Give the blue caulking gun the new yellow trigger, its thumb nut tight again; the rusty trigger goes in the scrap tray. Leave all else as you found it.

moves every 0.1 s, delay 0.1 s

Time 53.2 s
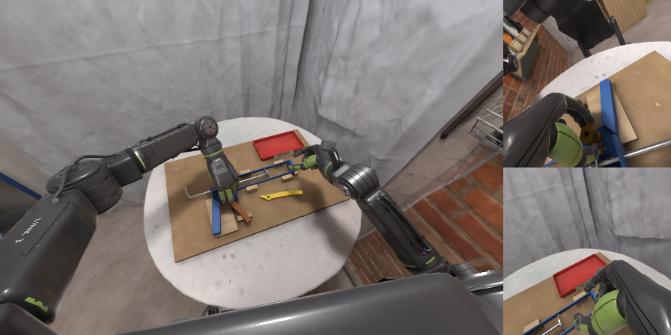C552 R533620351433567533544500590022t515521624i516573625m507544574r490540566l479539560e597616254 L472642332501600499450501587031t516476624i524430625m506430625r490460566l478461560e421579300 E491552

L498499499500522501500
hold
hold
hold
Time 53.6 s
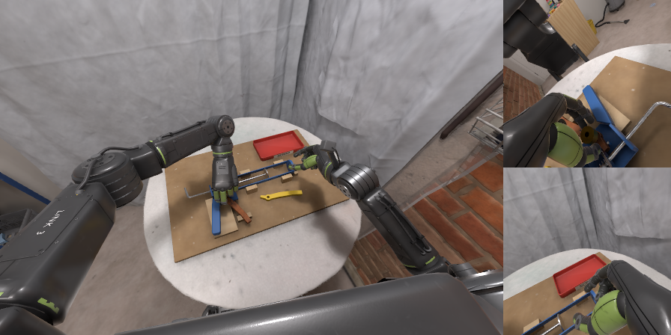C552 R533620351433567533544500590022t515521624i516573625m507544574r490540566l479539560e596616254 L472642332500600499493501600031t516476624i524430625m506430625r490460566l478461560e428578302 E491552

Lt499496500i500503500m500504500
Lt499495500i500505500m500505500
Lt499495500m500505500
Lt500495500i500505500m500505500
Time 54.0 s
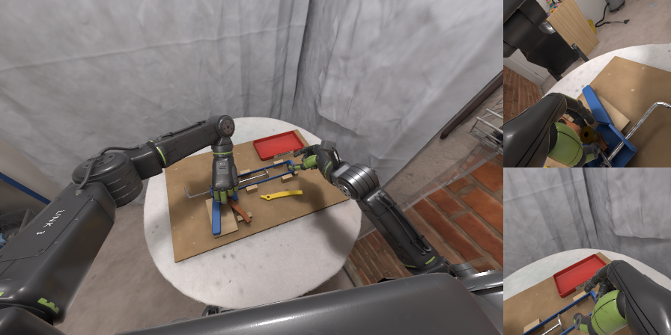C552 R533620351433567533544500590022t515521624i516573625m507544574r490540566l479539560e596616254 L472642332500600499493501600028t515475624i524431625m506432625r490460566l478461560e429578302 E491552

Lt500498499i499500500m500502499
Lt501491498i499503499m500504498r500500498l501499498
Lt501485495i499505498m499507496r500500497
Lt501483495i499506498m499509497l501499497
Lt501483495i499506499r500500497l501500497
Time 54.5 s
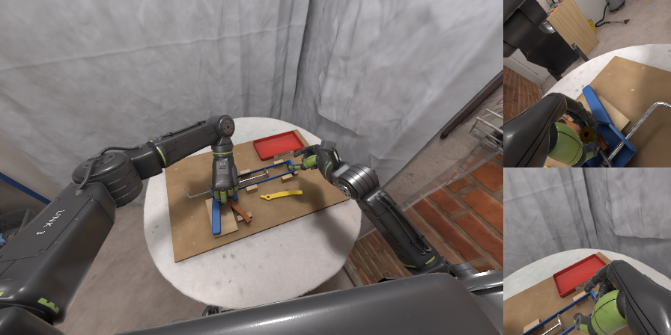C552 R533620351433567533544500590022t515521624i516573625m507544574r490540566l479539560e596616254 L472642332500600499493500600022t515471624i523436625m506434625r490460565l479461559e429578302 E491552

L500499498500494500500t501486496i499505499r500500497
L500499498500485500500t500490497i500503499m500507497l500500498
L500499498501470499500r500500497l500500498e475503493
L500499498501455499500t500489497l500500498
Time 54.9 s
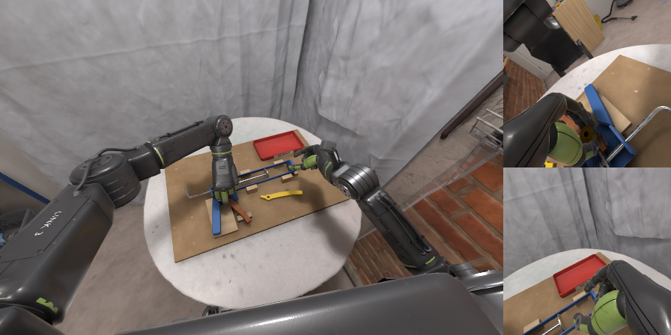C552 R533620351433567533544500590022t515521624i516573625m507544574r490540566l479539560e596616254 L472642332499600499482501598020t515470624i523437625m506434625r490460561l479460555e427578301 E491552

L499499498500447499500m500507498r500499497l500499498
L499499498500445499500l500499498e453510477
L500499499500445500500t501487497m500508498r500499498l500499498
L500499499500445499500t501486496i499504499m500509497r500499498l500499498
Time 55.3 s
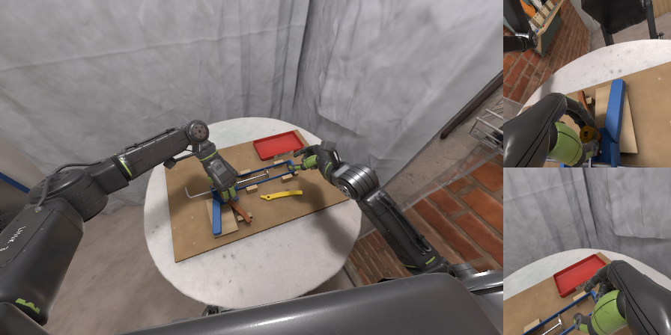C552 R533620351433567533544500590022t515521624i516573625m507544574r490540566l479539560e597616254 L472642331500600500421500561020t515470624i524437624m506434625r490460558l478460553e408582294 E491552

L500499499500449499500t501485495i499505498m500510496
L500499499500454499500i499506499r500499499l500499499e472497479
L500499499500457499500m500511496r500498499
L500499499500459499500e486503485
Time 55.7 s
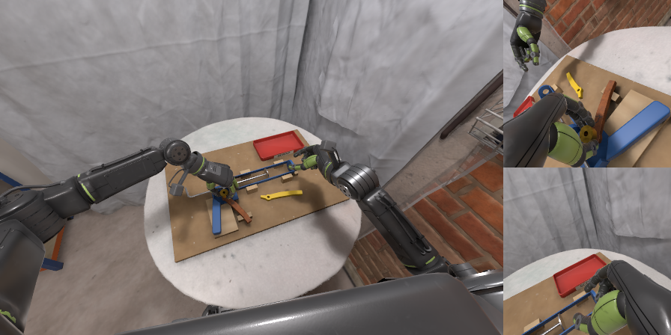C552 R533620351433567533544500590022t515521624i516573625m507544574r490540566l479539560e597616255 L473642331499600500400499491019t515469624i524437624m506434625r490459556l478458551e393583283 E491552

L501499499500460500500t501488497i499504499m499509497e495518484
L501499499500457500500t501486496i499504498m499510496e503529483
L500499499500452500500t502485496i499505498m499511496
L500499500500448500500
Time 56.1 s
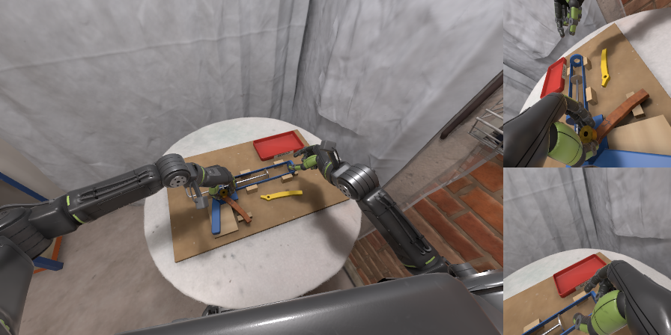C552 R533620351433567533544500590022t515521624i516573625m507544574r490540566l479539560e597616254 L473642331500600500424500435019t515470624i524437625m506433625r490457556l478458551e390589276 E491552

L500499501500445500500
L500499501500444500500
L500499501500448500500
L499499501500458500500e538518509
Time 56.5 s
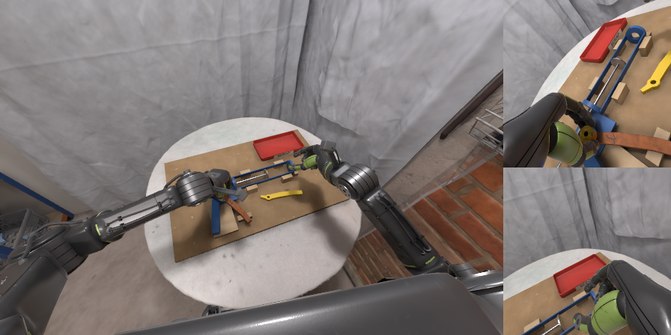C552 R533620351433567533544500590022t515521624i516573625m507544574r490540566l479539560e597616255 L473642332500600500492500400019t515470624i524437624m506434625r490457556l478458551e402603275 E491552

L499499500500471501500
L499499499499486501500
Lt500490497i499502499m500507497
hold
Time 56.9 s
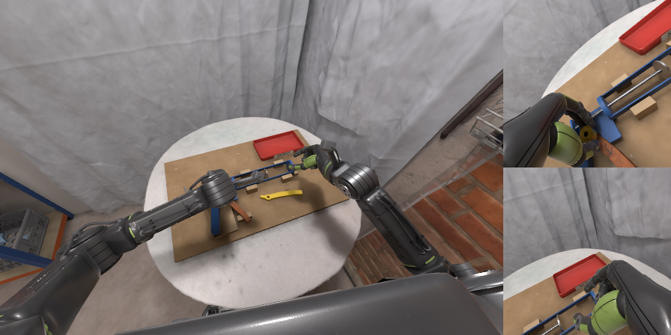C552 R533620351433567533544500590022t515521624i516573625m507544574r490540566l479539560e596616255 L473642332500600500536500407019t516470624i524437624m506434625r490457556l478458551e413608277 E491552

hold
hold
L499499499500503500500t500492498i500502500m500506498
L499499498500508500500t500497499i500501500m500503499
L499499498500519500500t500501500i500499500m500499500
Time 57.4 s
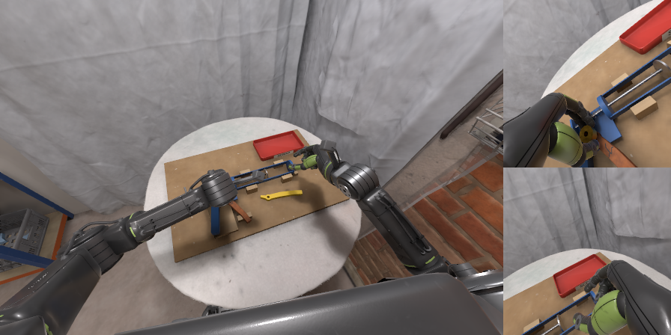C552 R533620351433567533544500590022t515521624i516573625m507544574r490540566l479539560e596616255 L473642332500600500535500406020t515470624i523437624m506434625r490457556l478458551e413608277 E491552

L499499498500532500500t499503500i500497500m500497500
L499499498500546500500t499504500i500496500m500496500e460476494
L499499498501554500500
L499498498501554500500t500503500i500499500m500499500r500500501l500500501
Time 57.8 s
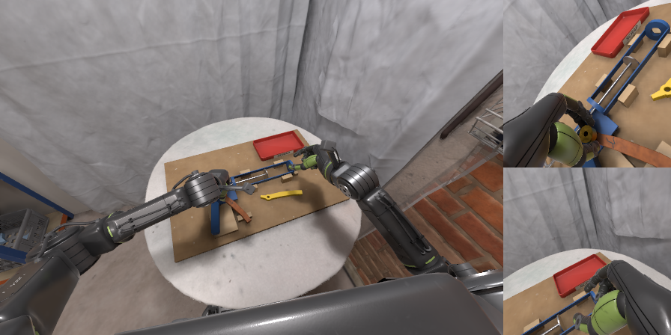C552 R533620351433567533544500590022t515521624i516573625m507544574r490540566l479539560e596616255 L473642332499600499490499401026t516473624i524434625m506431625r490457556l478458551e401602275 E491552

L499499498500550499500t500502500i500499500r500502504l501502504e474464505
L499499499500547499500t500502500r500501503l500501503
L498498500500544499500i500498501r500502506l500501504e492466516
L499498500500542499500r500501505e500468520
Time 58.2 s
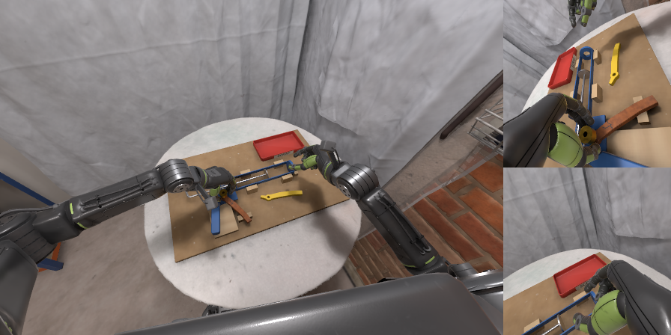C552 R533620351433567533544500590022t515521624i516573625m507544574r490540566l479539560e597616255 L473643331499600499424499435030t515476624i524432625m506430625r490458559l478460554e390588277 E491552

L498498501500539500500r500500504l501502504
L499498501501539500500r500500502
L500499499500544500500r500500502l501501503
L500499499500549500500
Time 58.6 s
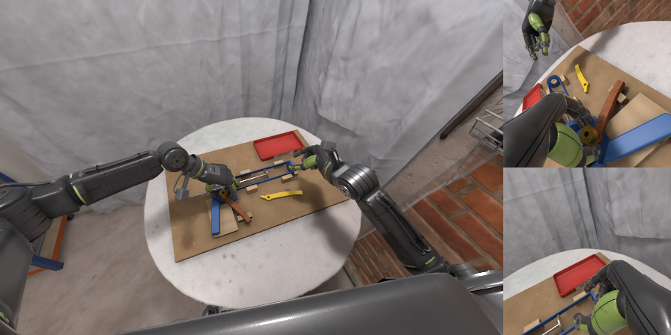C552 R533620351433567533544500590022t515521624i516573625m507544574r490540566l479539560e597616254 L472642332499600499402499482031t515476624i524430626m506430625r490459563l478461557e393580284 E491552

L500498500500554500500r500500502
L499499500500558500500l500500501e547494530
L500499500500560500500
L499499500501559501500
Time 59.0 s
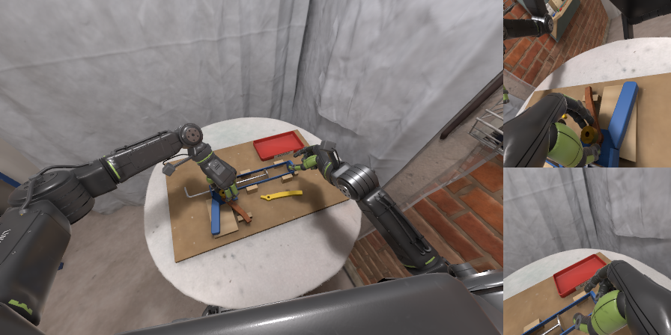C552 R533620351433567533544500590022t515521624i516573625m507544574r490540566l479539560e597616254 L472642332500600500422500563031t515476624i524430626m506430625r490459566l479461559e409580295 E491552

L499498499501551501500e545489517
L499499499500539501500
L498499500500523501500
L498500499500509501500
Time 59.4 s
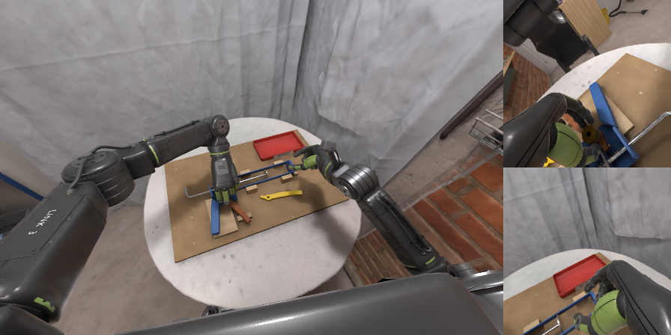C552 R533620351433567533544500590022t515521624i516573625m507544574r490540566l479539560e596616254 L472642332500600500484501599031t515476624i524430626m506430625r490459566l479461560e426576302 E491552

hold
hold
Lt500499500i500503500m500502500
Lt500496500i500506500m500505500
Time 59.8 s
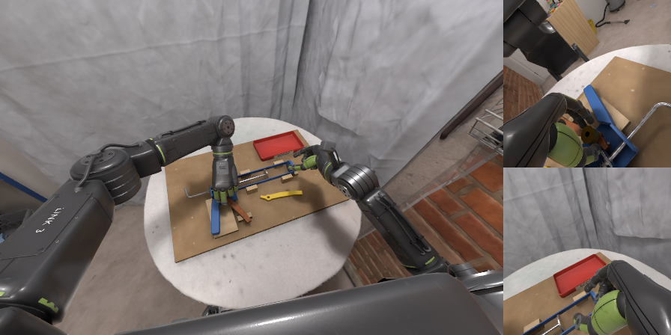C552 R533620351433567533544500590022t515521624i516573625m507544574r490540566l479539560e596616254 L472642332500600499492501600031t515476624i524430626m506430625r490459566l479461560e429576303 E491552

hold
Lt500496500i500505500m500505500
Lt500501500i500501500m500501500
Lt500494499i499504499m500503499r500500499l500500499
Lt501487497i499507498m500505498r500500497l501500497
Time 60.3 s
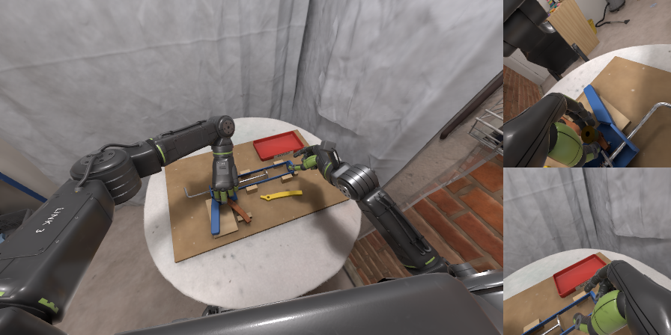C552 R533620351433567533544500590022t515521624i516573625m507544574r490540566l479539560e596616254 L472642332500600499492501600023t515474624i524436626m506435625r490459566l479461560e429576303 E491552

Lt501483495i499508497m500507497
Lr500500497
L500499498500495500500t502484495i499509497m500508497r500500497l501500497
L500499498500487500500t502484496
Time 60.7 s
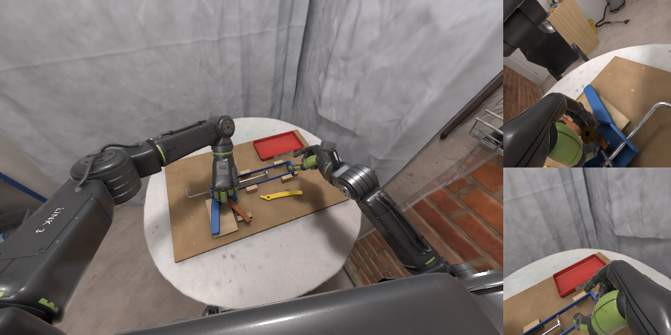C552 R533620351433567533544500590022t515521624i516573625m507544574r490540566l479539560e596616254 L472642332499600499492501600020t515472624i524437625m506436625r490459563l479461557e429576303 E491552

L500499498501472499500r499500497
L499499499501456499500r499500497l500500498e462507488
L499499499500447499500
L499499499500444499500r500499497l500499498e451507478
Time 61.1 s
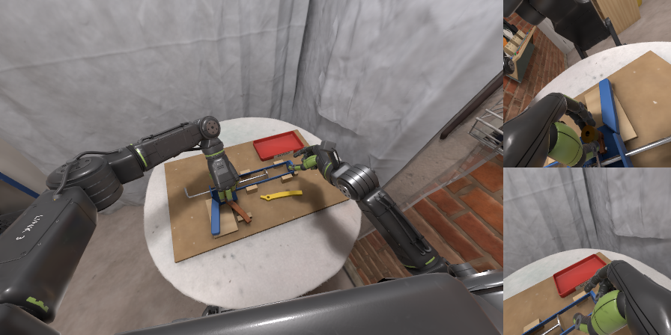C552 R533620351433567533544500590022t515521624i516573625m507544574r490540566l479539560e596616254 L472642332500600500454500589020t515472624i524437625m506436625r490460560l479461554e419578300 E491552

L500499499500444499500
L500499499500445499500
L500499499500448499500r500499499l500499499e463498475
L500499499500453499500
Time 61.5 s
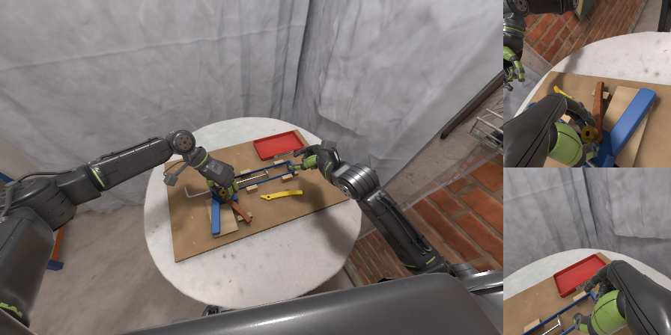C552 R533620351433567533544500590022t515521624i516573625m507544574r490540566l479539560e597616255 L472642332499600500401499517020t515472624i524437625m506436625r490459557l479460552e399580289 E491552

L500499499500457499500
L501499498500461499500t503484495r500499499l500499499e486505485
L501499498500461499500e493520483
L501499498500459500500e500530482
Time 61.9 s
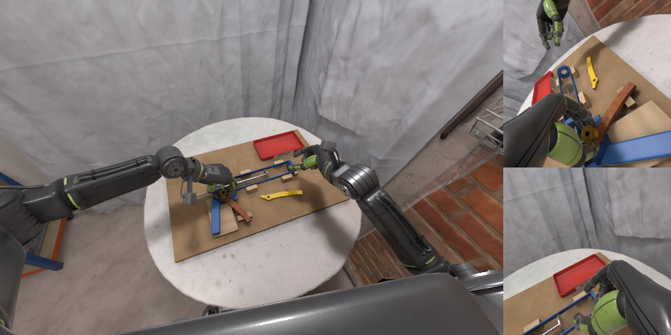C552 R533620351433567533544500590022t515521624i516573625m507544574r490540566l479539560e597616254 L472642332500600500410500457020t515472624i524437625m506436625r490458556l478459551e390579282 E491552

L500499499499455500500
L500499500500451500500
L500499500500447500500
L500499500500445500500
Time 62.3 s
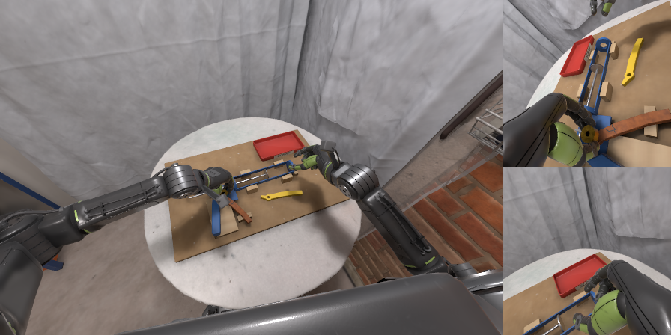C552 R533620351433567533544500590022t515521624i516573625m507544574r490540566l479539560e597616255 L473642332500600499457499410020t516472624i525437625m506436625r490457556l478458551e392592276 E491552

L500499500500446500500e541527510
L500499500500455500500e538517513
L500499500500467501500
L500499499500482501500
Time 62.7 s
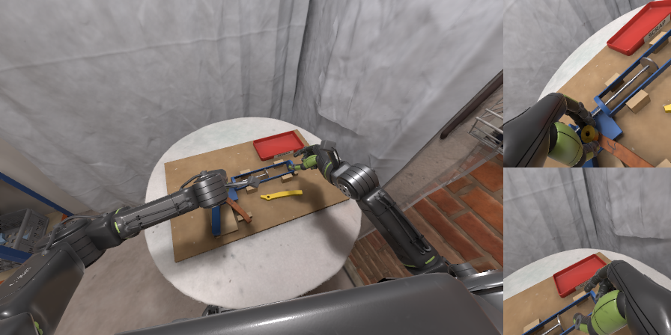C552 R533620351433567533544500590022t515521624i516573625m507544574r490540566l479539560e596616255 L473642332501600500526500403020t516472624i524437625m506436625r490457556l478458551e406603279 E491552

hold
hold
L499499499
hold
L499499499500501500500t501492498i499504499m500503499
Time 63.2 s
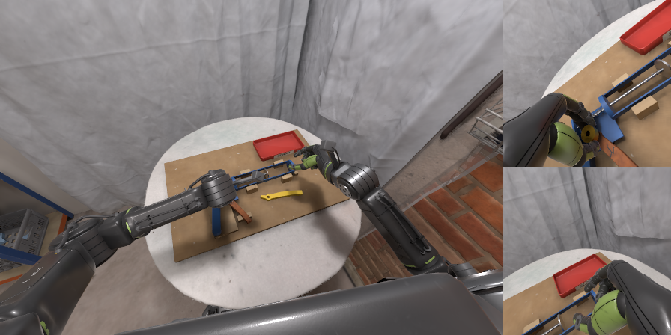C552 R533620351433567533544500590022t515521624i516573625m507544574r490540566l479539560e597616255 L473642332500600500535500406020t516472624i525437625m506436625r490457556l478458551e411604280 E491552

L499499499500504500500t500501500i500499500m500499500
L499499499500514500500t500502500i500497500m500498500
L499499499500527500500t500504500i500496500m500496500e475486496
L499499498500539500500i500496500m500496500
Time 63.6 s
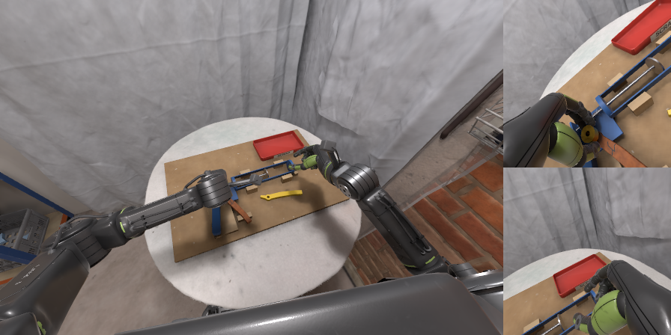C552 R533620351433567533544500590022t515521624i516573625m507544574r490540566l479539560e596616255 L473642332500600500521500402024t516474624i525435625m506434625r490457556l478458551e408603279 E491552

L499499498500547500500t500503500
L499499498500551500500t500501500i500497500m500498500r500500503l500501503e466470495
L499499499500551500500t499500500r500501504
L499499499500548500500t499500500i499499500m500499500r500502507l501502506
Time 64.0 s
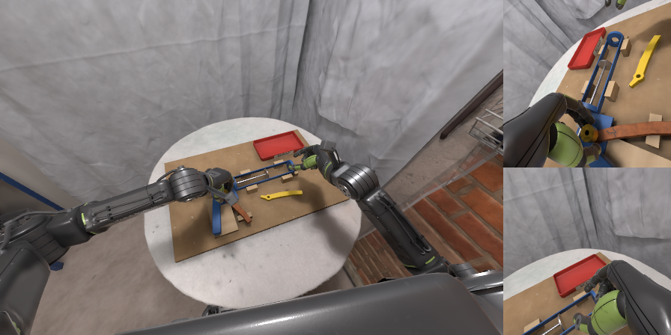C552 R533620351433567533544500590022t515521624i516573625m507544574r490540566l479539560e597616255 L473642332499600499462499408030t516476624i525431625m506431625r490457557l478459551e394593277 E491552

L499498499500543499500i499499500l500501503
L499498499500540499500r499500504
L499499500500538500500r500500502l500500502
L500499500500538500500r500500502
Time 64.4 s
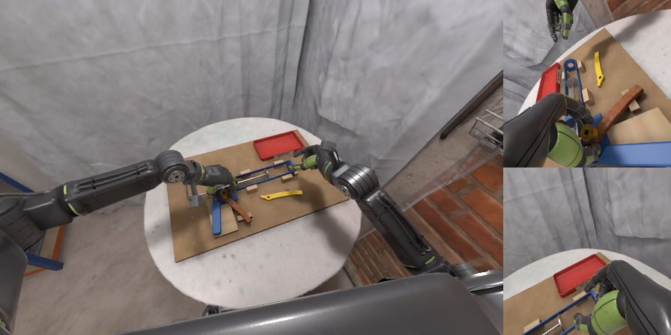C552 R533620351433567533544500590022t515521624i516573625m507544574r490540566l479539560e597616255 L472642332499600499410499457032t515476624i524430625m506430625r490459564l478460556e389582280 E491552

L500499499500540500500
L499499499500544499500r500500502l500500502
L500498499500548499500
L500498499500552500500
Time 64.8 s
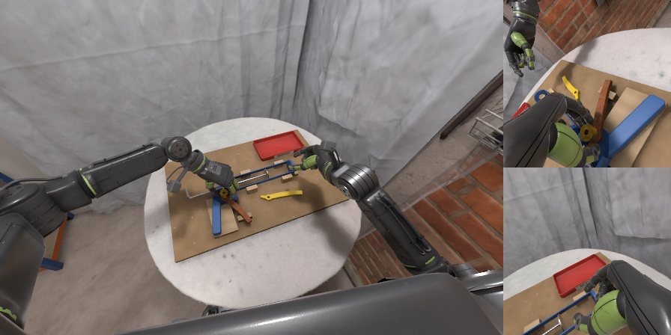C552 R533620351433567533544500590022t515521624i516573625m507544574r490540566l479539560e597616254 L472642332499600500400499508032t515476624i524430625m506430625r490459565l478461558e396581286 E491552

L500499500501553500500l501500501
L499499500501554500500e547492527
L499499499500554501500
L499499499500549501500
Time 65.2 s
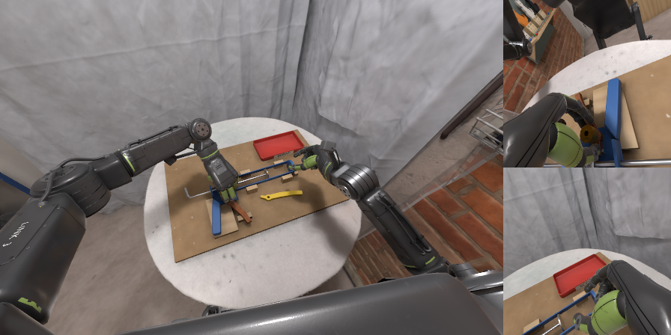C552 R533620351433567533544500590022t515521624i516573625m507544574r490540566l479539560e597616254 L472642332501600500442501582032t515476624i524430625m506430625r490459566l479461560e413580297 E491552

L499499499501541501500
L498499500501529501500
L498499500500515501500
Le506496502
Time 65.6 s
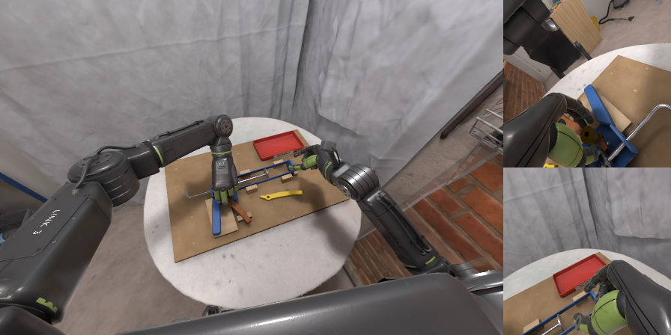C552 R533620351433567533544500590022t515521624i516573625m507544574r490540566l479539560e596616254 L472641332500600500492500600032t515476624i524430625m506430625r490459566l479461560e427577302 E491552

hold
hold
hold
Lt500496500i500505500m500505500
hold
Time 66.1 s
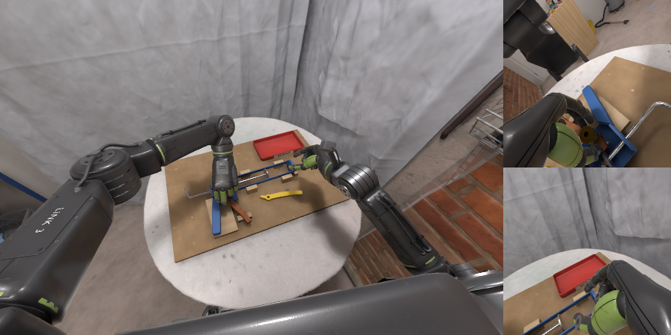C552 R533620351433567533544500590022t515521624i516573625m507544574r490540566l479539560e596616254 L472642332500600499493501600032t515476624i524430625m506430625r490459566l479461560e429576303 E491552

Li500505500m500505500
Lt500497500i500505500m499500500
Lt500497500
Lt499500500i500501500m500502500
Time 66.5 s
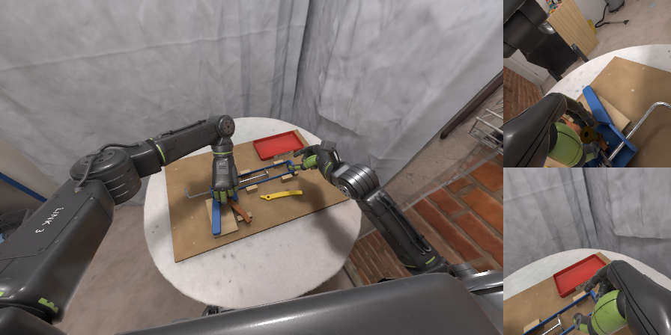C552 R533620351433567533544500590022t515521624i516573625m507544574r490540566l479539560e596616254 L472642332500600499493501600023t515473624i524436625m506433626r490459566l479461560e429576303 E491552

Lt500494499i499502499m500505499r500500498l500500499
Lt501489497i499505498m500508498r500500497l500500497
L500499499501497500500m500506497
L500499499501490500500t501489497i500506498m500507497r500500497
L499499498500478500500r500500497l501499498
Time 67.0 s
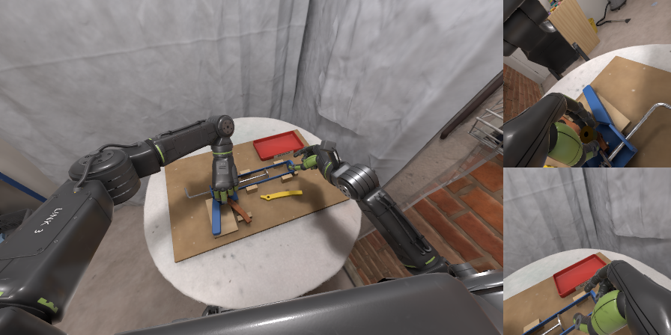C552 R533620351433567533544500590022t515521624i516573625m507544574r490540566l479539560e596616254 L472642332500600500490500599020t515471624i524437625m506434625r490459564l479461557e428576303 E491552

L499499498500461499500i499505499l501499498
L499499498500449499500m500507498r500500497l501499498e455508483
L500499498500445499500t501489497m500508498r500500497l500500498
L500499498500443499500t501487496i499506498m500509497l500500498
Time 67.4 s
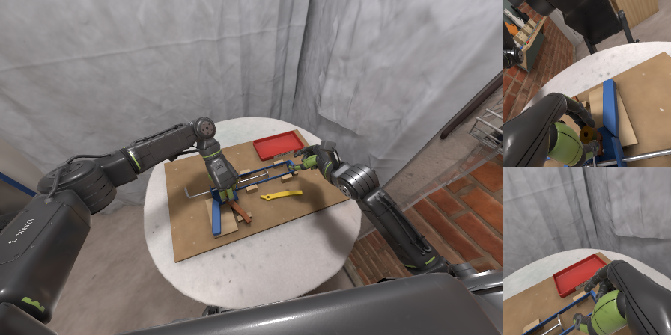C552 R533620351433567533544500590022t515521624i516573625m507544574r490540566l479539560e596616254 L472642331499600500435500576020t515471624i524438625m506434625r490459561l479459555e416579298 E491552

L500499498500443499500t502485496i499507498r500499497l500500498e453504471
L500499499500446499500m499510497l500499498
L500499499500452500500m499510496
L500499499501456500500r499499498l500499499
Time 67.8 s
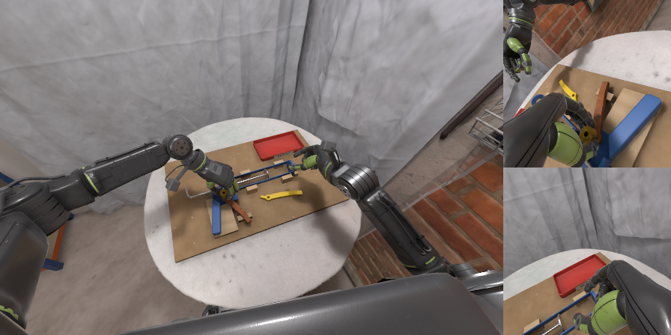C552 R533620351433567533544500590022t515521624i516573625m507544574r490540566l479539560e597616254 L472642331500600499401500514019t515470624i524438625m506434626r490459558l479459552e397581287 E491552

L500499498501459499500
L500499498500463499500
L501500498499463500500e496513490
L501500499500460500500
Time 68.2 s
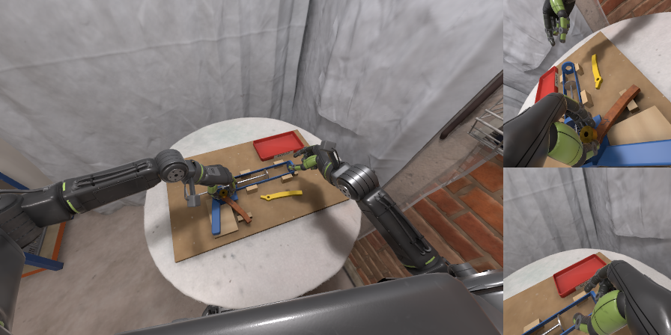C552 R533620351433567533544500590022t515521624i516573625m507544574r490540566l479539560e597616254 L473642331500600500414499449019t516470624i524438625m506435625r490458556l478458551e389580281 E491552

L500499499500455500500
L500499500500450500500
L500499501500446500500
L500499501500444500500
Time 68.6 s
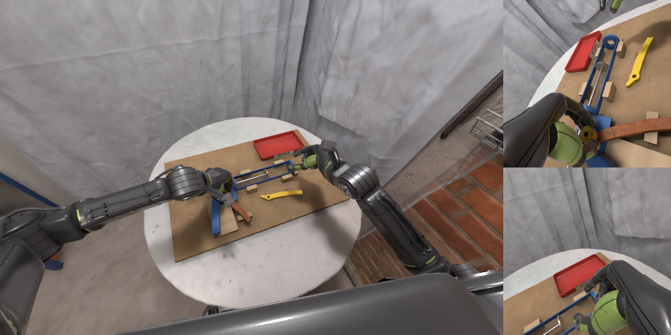C552 R533620351433567533544500590022t515521624i516573625m507544574r490540566l479539560e597616255 L473642331500600499457499410019t516470624i524438625m506435625r490458556l478458551e393591278 E491552

L500500501500449500500t499485496r500499500l500500499e541525510
L500500500500460501500
L500498499500475501500
L499497499500489501500
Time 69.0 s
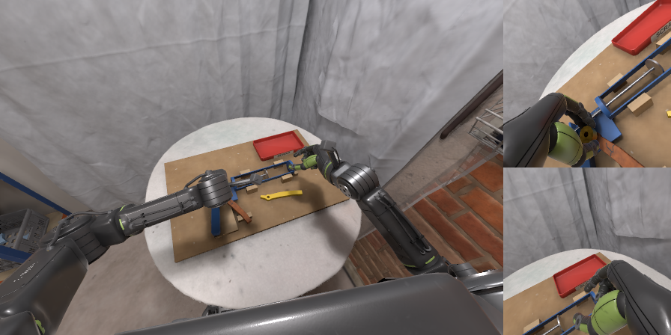C552 R533620351433567533544500590022t515521624i516573625m507544574r490540566l479539560e596616255 L473642332500600500531500405019t516471624i524439625m506435625r490457556l478458551e408602280 E491552

L499497499
L499496499t500490497i499503499m500507498
hold
hold
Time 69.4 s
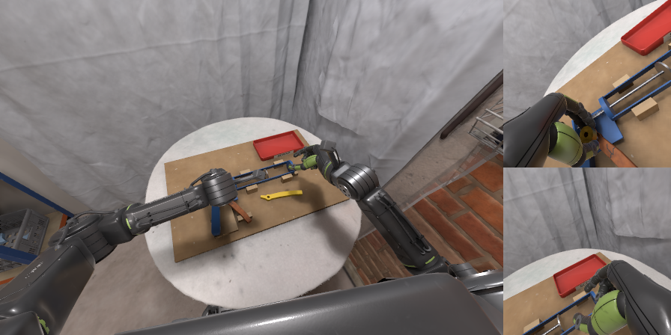C552 R533620351433567533544500590022t515521624i516573625m507544574r490540566l479539560e597616255 L473641332500600500536500407019t515471624i524438625m506435625r490457556l478458551e411603281 E491552

R498499498
R493501495500501500500 L499496499
R486504491500503499500 L499492499
R475509486499505498500 L497486500500500499500
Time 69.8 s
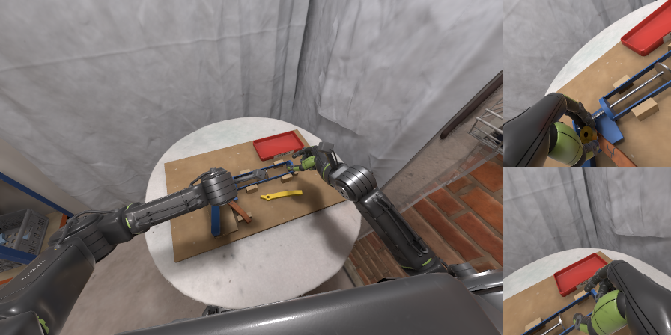C552 R531621350434567534545500589022t515521624i516573625m507544574r490540566l479539560e595617254 L473640332500600500536500407019t515471624i524438625m506435626r490457556l478458551e411603282 E491552

R465513480498507498500 L495483501500501498500t500489497
R459514477499508498500 L490483504501502496500t500487496i499505498m500509496
R457515476499508498500e451520485 L485486506501504493500t500485495i499506498
R456516475498508497500e451516484 L478490509502506488500t500484495m500510496
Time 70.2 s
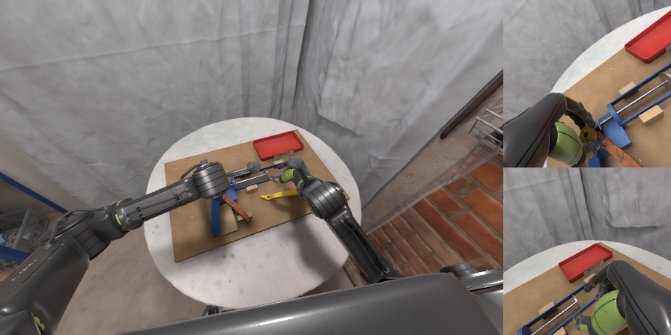C552 R516627342439569539554501584022t515521624i516573625m507544574r490540566l479539560e579626250 L470633334504600501534499406019t515471624i523438625m506435625r490457556l478458551e408601282 E491552

R457516476498508497500e457511488 L474494512503507485500
R457516476498509497500e469506499 L471496514503507484500
R458516476498509497500e479503511 L470497514503508485500
R460515477499508498500e481502518 L470498515503508485500
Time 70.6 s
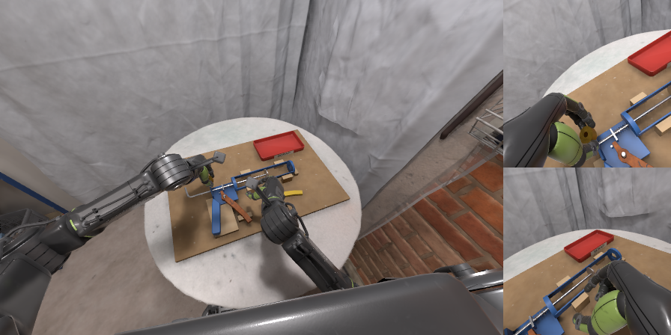C552 R498635332448573544565501576022t515521624i516573625m507544574r490540566l479539560e562631246 L460631340525597502524496403019t515470624i523438625m506435625r490457556l478458551e394598273 E491552

R464514479499507498500e478502514 L471498515504507484500
R472511483499505499500e477501504 L471499515504507484500t500486496i499505499m500509497
R482506489499503499500 L472498515503508484500t500485495m500510496
R492503494 L473498514503508485500
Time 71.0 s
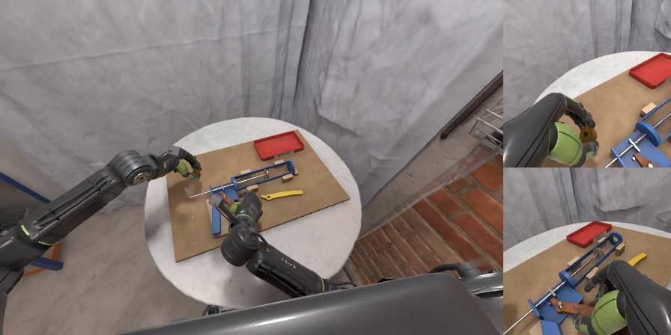C552 R484641324454575548572500570022t515521624i516573625m507544574r490540566l479539560e553632250 L448631346547588502511497401019t515470624i523438625m506435626r490457556l478458551e382593261 E491552

L475498514504506486500i499506498
L481498511503504489500t500488497i499505499m500509497
L488498507502503493500t500486496i499505498m500510496e497496499
L496498502t500485496i499506498
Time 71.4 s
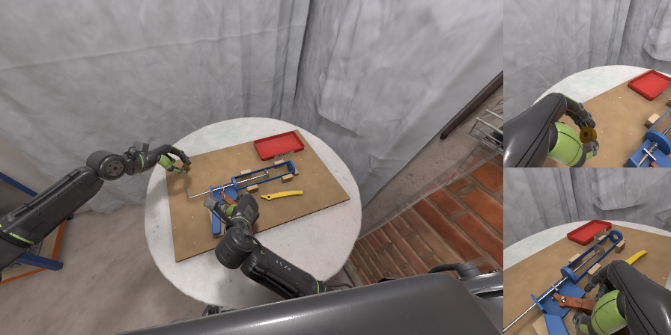C552 R483642324455575548572500569022t515521624i516573625m507544574r490540566l479539560e550632250 L439630352563578501503499400019t515471624i523438625m506435626r490457556l478458551e378589258 E491552

L499499500t500490497i500503499m500507497
L501499499500500500500
hold
Lt500489497
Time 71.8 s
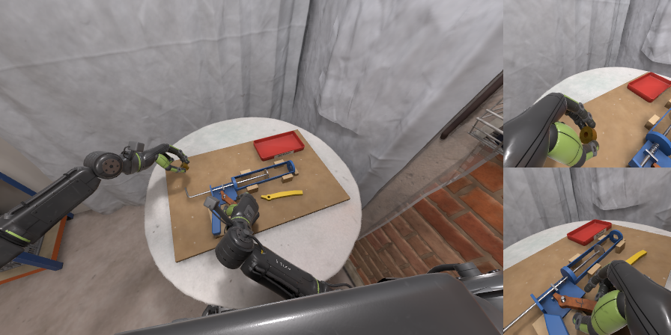C552 R483641324455575547572500569022t515521624i516573625m507544574r490540566l479539560e550632250 L438630352564577501502500400019t515471624i524438625m506435625r490457556l478458551e378588258 E491552

hold
L502498499
R502500499 L503498499
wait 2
R501499500
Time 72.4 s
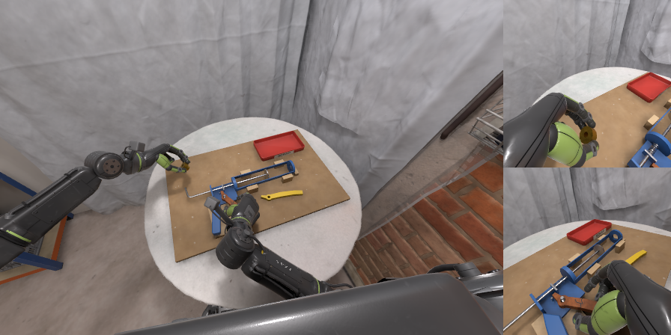C552 R483642324455576547572500569022t515521624i516573625m507544574r490540566l479539560e551632250 L439630352564577501502500400019t515471624i524438625m506435625r490457556l478458551e378589258 E491552

hold
R502501500499500499500
R503503502497500498500
R504506503497500497500
R504510502497500497500
